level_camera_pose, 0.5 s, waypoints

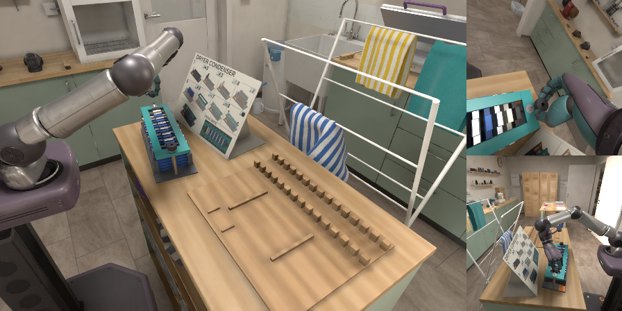R -324 469 1067, 0 100 0, -94 0 35, 24, tips 16 25 124, 24 64 125, 7 65 125, -10 43 56, -22 42 51. Base. Camera 639, 0 59 81, 100 0 0
R419617517500600500406500535024t500500500i500500500m500500500r500500500l500500500 B500500500

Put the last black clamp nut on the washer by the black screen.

R419624516500600500406500535009t502516495i499491498m499492497r500499500l501499501
